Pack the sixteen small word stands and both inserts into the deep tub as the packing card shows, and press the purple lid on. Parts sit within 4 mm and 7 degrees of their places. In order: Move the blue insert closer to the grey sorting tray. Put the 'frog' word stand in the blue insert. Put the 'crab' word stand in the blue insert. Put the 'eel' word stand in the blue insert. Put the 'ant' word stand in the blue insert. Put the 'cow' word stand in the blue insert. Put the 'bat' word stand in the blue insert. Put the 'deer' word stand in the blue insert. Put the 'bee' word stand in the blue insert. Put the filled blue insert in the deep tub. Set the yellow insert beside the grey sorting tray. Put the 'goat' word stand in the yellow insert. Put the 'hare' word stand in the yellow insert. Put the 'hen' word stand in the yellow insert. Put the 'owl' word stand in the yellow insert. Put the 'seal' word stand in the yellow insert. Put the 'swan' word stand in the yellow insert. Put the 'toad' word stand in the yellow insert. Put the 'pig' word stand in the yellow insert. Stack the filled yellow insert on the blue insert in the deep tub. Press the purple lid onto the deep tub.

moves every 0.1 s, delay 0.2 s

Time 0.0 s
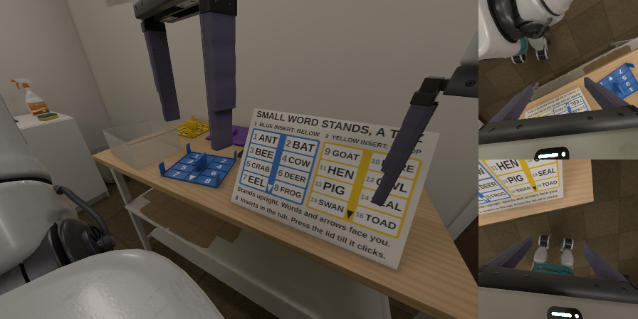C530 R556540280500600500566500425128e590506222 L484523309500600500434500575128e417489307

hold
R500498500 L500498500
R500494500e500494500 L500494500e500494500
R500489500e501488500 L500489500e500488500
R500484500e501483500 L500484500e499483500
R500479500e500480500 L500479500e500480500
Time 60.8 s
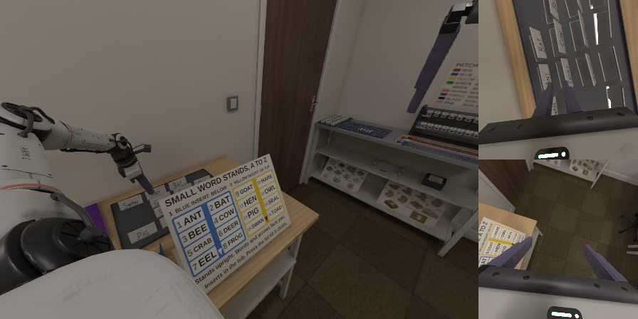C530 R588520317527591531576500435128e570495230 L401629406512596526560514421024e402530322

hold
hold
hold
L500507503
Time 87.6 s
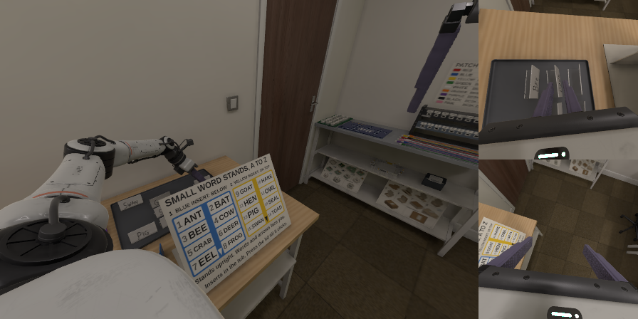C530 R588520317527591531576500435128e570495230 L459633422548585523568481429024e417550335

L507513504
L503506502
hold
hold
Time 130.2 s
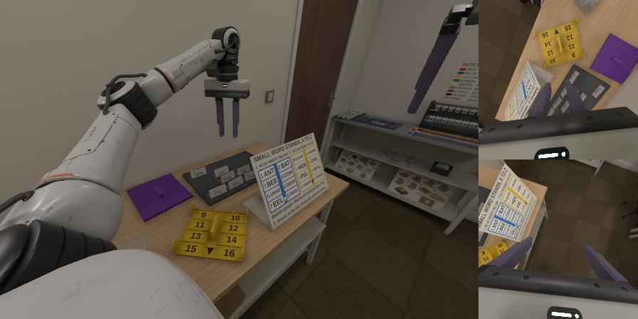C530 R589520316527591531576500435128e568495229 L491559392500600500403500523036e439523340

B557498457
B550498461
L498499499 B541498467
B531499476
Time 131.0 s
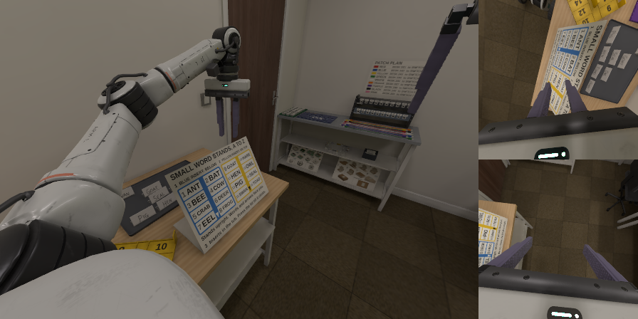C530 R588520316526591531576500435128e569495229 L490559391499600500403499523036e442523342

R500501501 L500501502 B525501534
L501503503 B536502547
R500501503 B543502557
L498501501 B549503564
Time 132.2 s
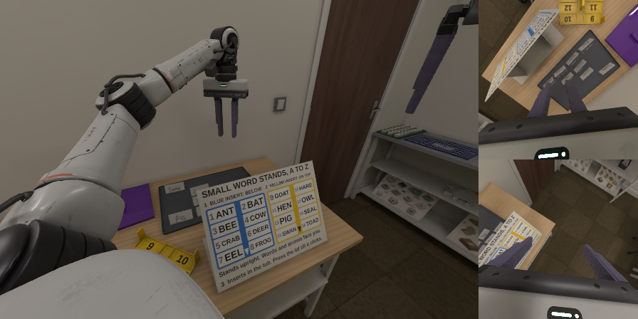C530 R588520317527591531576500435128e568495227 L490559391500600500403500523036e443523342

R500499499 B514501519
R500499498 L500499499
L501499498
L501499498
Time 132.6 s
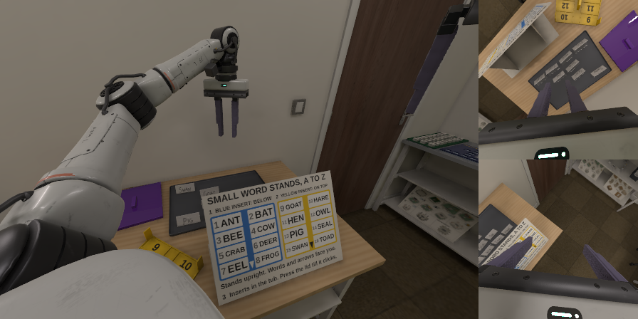C530 R588520317527591531576500435128e569495229 L490559391500600500403500523036e442523343

hold
hold
hold
hold
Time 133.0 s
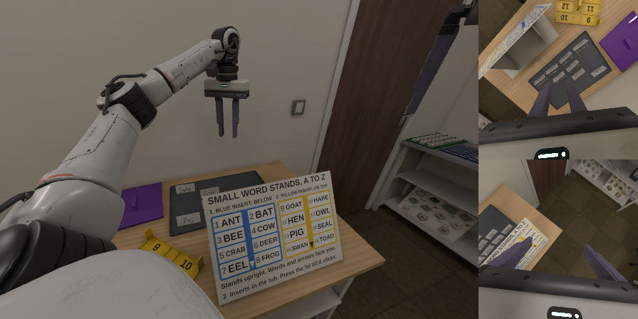C530 R588520317527591531576500435128e570495230 L490559391500600500403500523036e443523343

L497509503500492499488
L493519506501483498500
L487530510501475496500
L484538513500468495500
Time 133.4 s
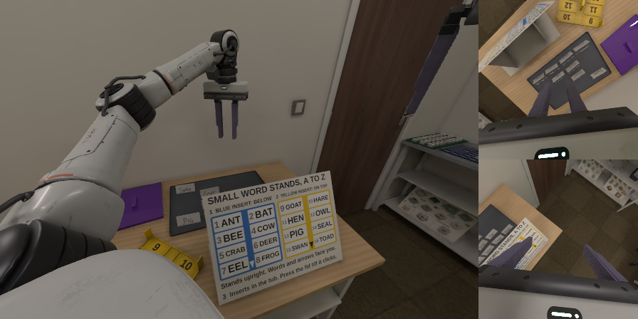C530 R588520317527591531576500435128e570495230 L489563393501600500401501510030e440525343

L484541514500465495500
L485541513500464495500
L484541513499464494500
L483541513498465494500
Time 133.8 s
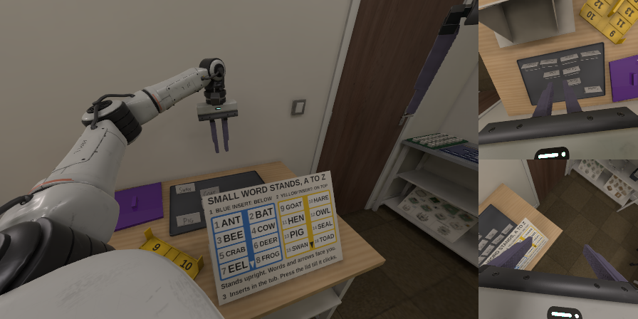C530 R588520317527591531576500435128e570495230 L483578398506600502406507466024e432532342

L483540514498465494500
L484540514498464494500
L484541513497464493500
L483541514496465493500
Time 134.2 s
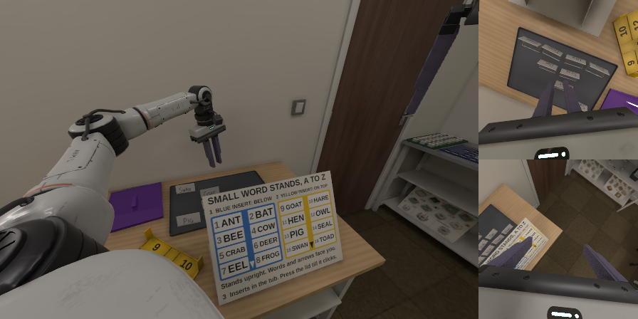C530 R588520317527591531576500435128e570495230 L475596404513599505439512422024e424539340

L483541514495465493500
L484540513495466493500
L484539513495467493500
L485536512495469493500
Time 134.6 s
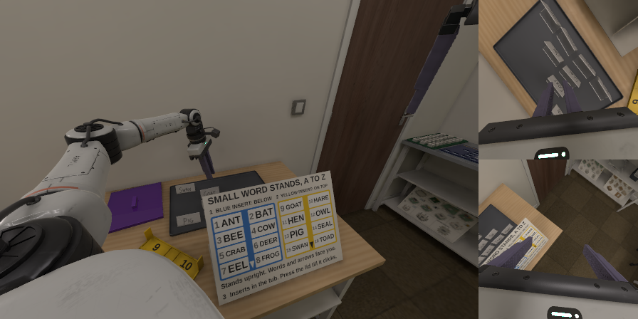C530 R588520317527591531576500435128e570495230 L468615410520598507490509401024e421543338

L489526509496477495500
L493516506498486497500e502501502
L498507503499493498500e502498501
L500501501
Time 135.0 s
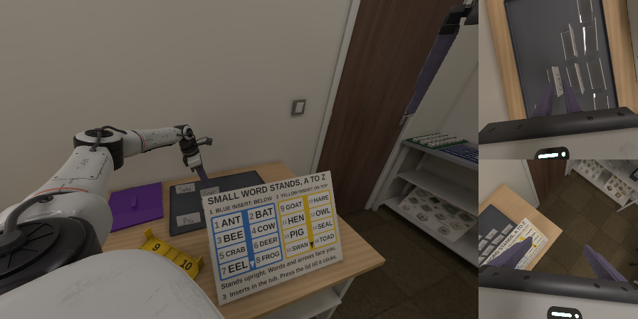C530 R588520317527591531576500435128e570495230 L462628414525596509531501405024e422546339

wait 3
L500500500
hold
L499500500
hold
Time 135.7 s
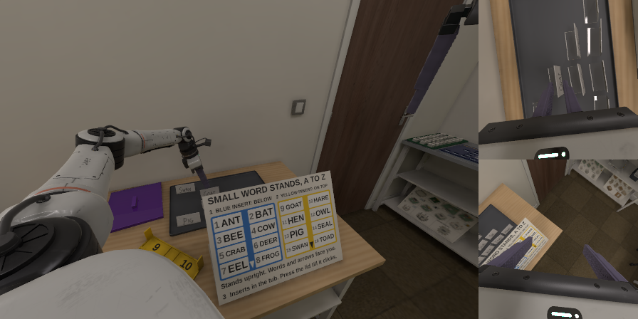C530 R588520317527591531576500435128e570495230 L462630415526596509534500406024e422546339

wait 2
L501507500
L503515501
L505521502501500501500
L506524503
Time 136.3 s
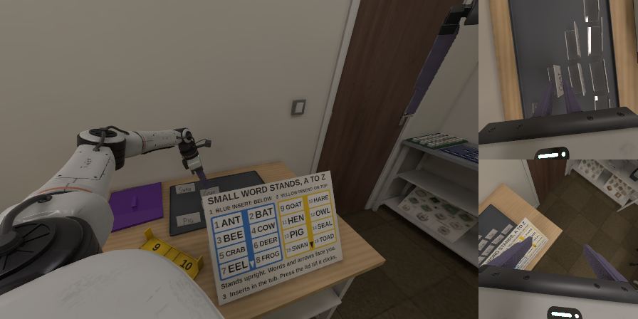C530 R588520317527591531576500435128e570495230 L462633415526596509534500406024e424547340

L505520502
L503513501
hold
L501501501
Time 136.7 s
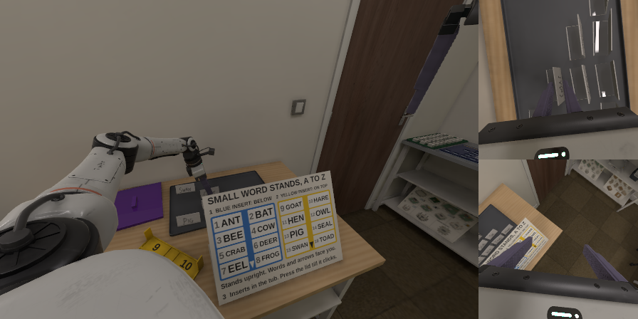C530 R588520317527591531576500435128e570495230 L464641415525596510534501406024e428550341

hold
L500500500500500500476
hold
hold
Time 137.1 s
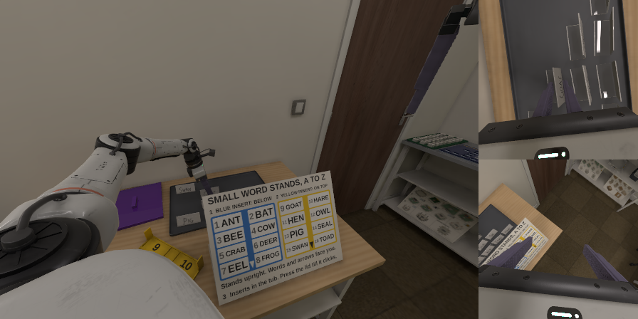C530 R588520317527591531576500435128e570495230 L465642416525596510534501406024e428550341

hold
hold
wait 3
L500488500
L500474500
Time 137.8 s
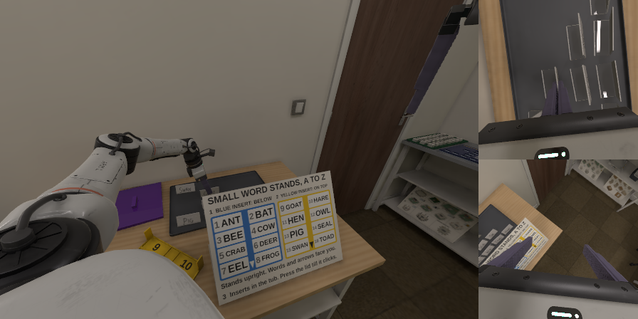C530 R588520317527591531576500435128e570495230 L464641416525596510534501406002e428550341

L499465497499501500500
L496463492498503500500
L488471478496507502500
L480483462494512503500
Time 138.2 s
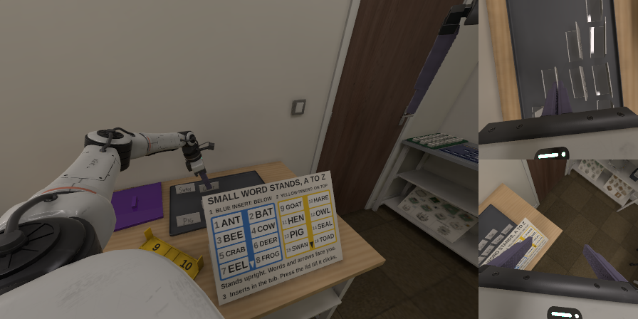C530 R588520317527591531576500435128e570495230 L464630415525596509533500406002e423546339

L475493453493515503500
L472499449491517503500
L472502448490517503500
L472503448490517502500
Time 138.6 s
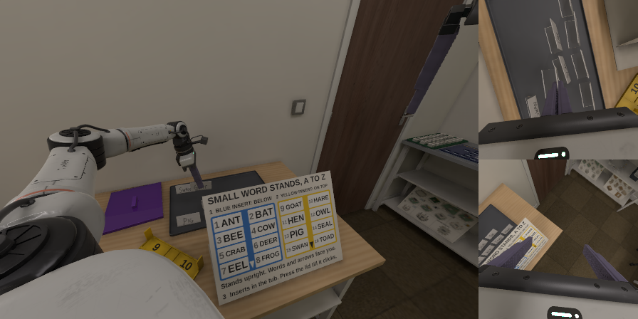C530 R588520317527591531576500435128e570495230 L455623398522598498515494401002e410544331

L472503447490517501500
L472503447490517500500e480503478
L473502448489517499500e482505478
L473502449489516499500
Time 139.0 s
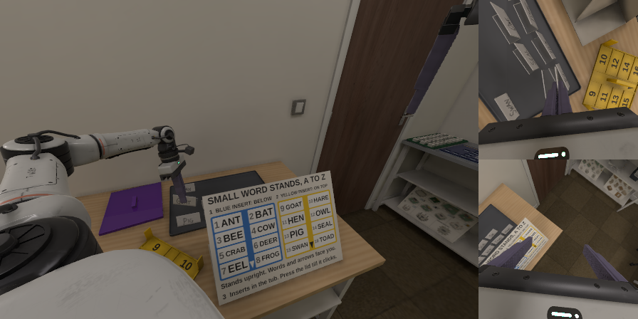C530 R588520317527591531576500435128e570495230 L444624378517597482493483402002e402544324

L473502449489516499500
L474502452490515498500
L480501464492511498500e490501483
L488500476494507499500
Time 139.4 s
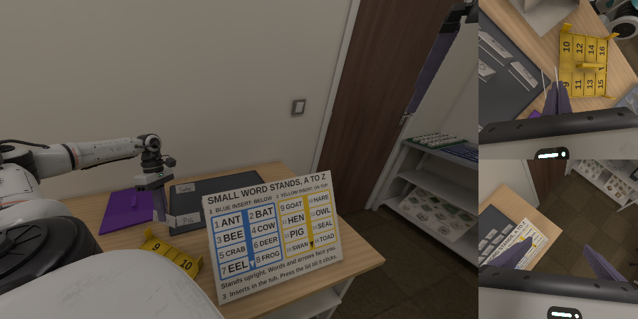C530 R588520317527591531576500435128e570495230 L431624353511592462467468411002e392544311

L495500489
L498500496499501500500
hold
hold
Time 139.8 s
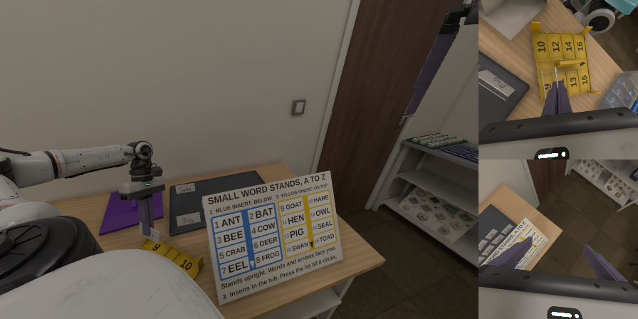C530 R588520317527591531576500435128e570495230 L427625344508589456459463417002e390545308

L500506501
L499513501
L499520501
L498525501
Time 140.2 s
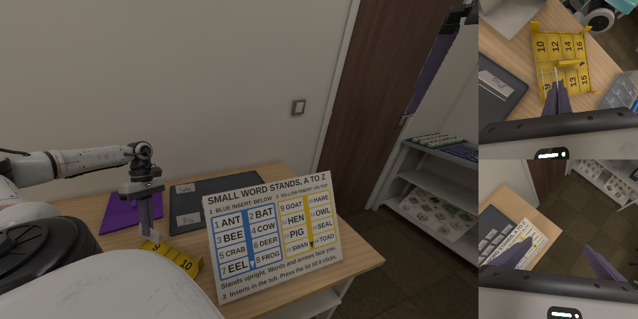C530 R588520317527591531576500435128e570495230 L426626344508589455458463417002e390545309

L497526501
L498524502
L499518501
L500511500500499500522
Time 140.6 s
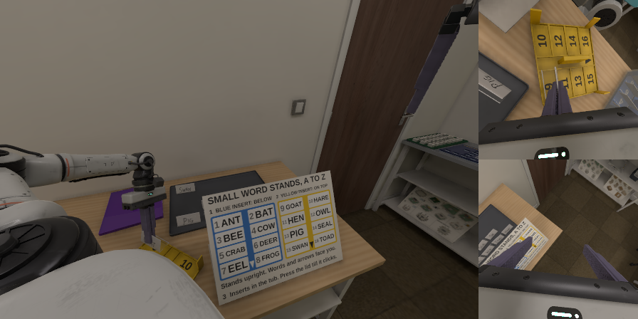C530 R588520317527591531576500435128e570495230 L426636344509589455458462417002e392545312

L500505500
hold
hold
hold
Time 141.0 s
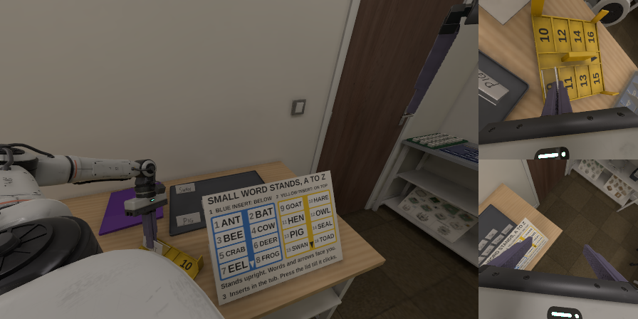C530 R588520317527591531576500435128e570495230 L425641345509589455459462417022e394545315

hold
L499488506
L498476512e498502496
L500469517501500500500
L506469520501498499500
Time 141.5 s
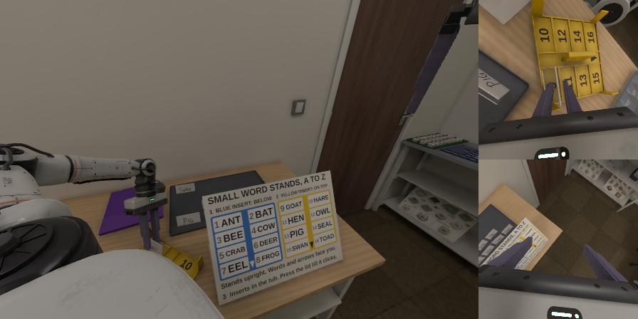C530 R588520317527591531576500435128e570495230 L425639346509589455459462417024e394545314

L522478523502494499500
L540488527504490499500
L549495527505488498500
L551500526505487498500
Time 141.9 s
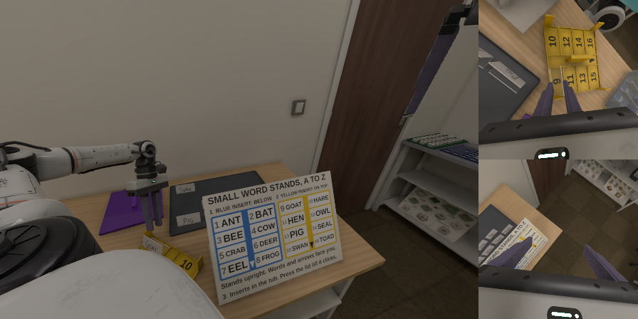C530 R588520317527591531576500435128e570495230 L432627356513590459464466413024e397545318

L551503525505487497500
L551503524505487496500
L551503524505487496500
L552502525504487496500
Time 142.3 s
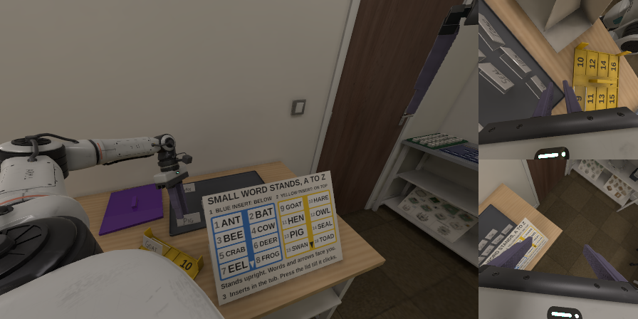C530 R588520317527591531576500435128e570495230 L454627368523592469481473406024e404545326

L552502525504487495500
L551502525504487495500
L550502525503487495500e523499516
L551502525503487494500e525498516
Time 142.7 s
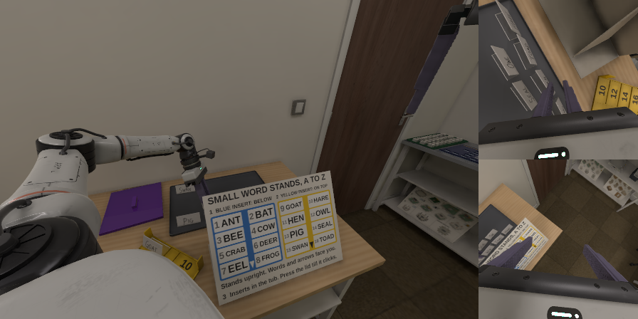C530 R588520317527591531576500435128e570495230 L474628377532592478496478402024e412545332

L551502525503487494500e527499514
L550502525502487494500
L550502524502487494500
L547501523502488494500
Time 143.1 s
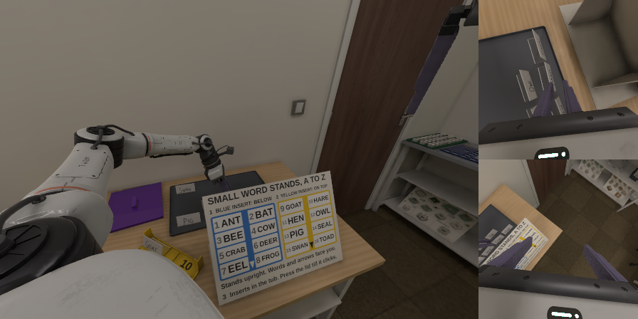C530 R588520317527591531576500435128e570495230 L500629390544589490516481403024e428545341

L537501518502491495500
L524501513501494496500
L511500507501497498500
L503500502501499499500
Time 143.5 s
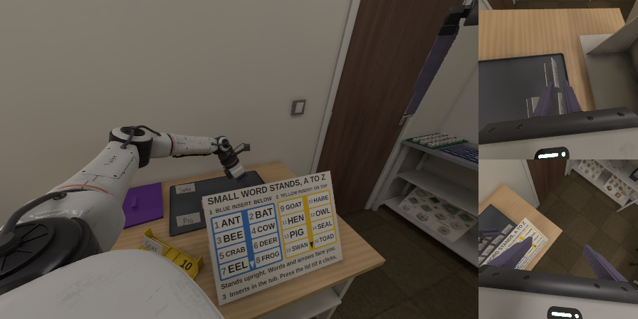C530 R588520317527591531576500435128e570495230 L518629399552586499530481406024e438548345

hold
L499500500
hold
hold
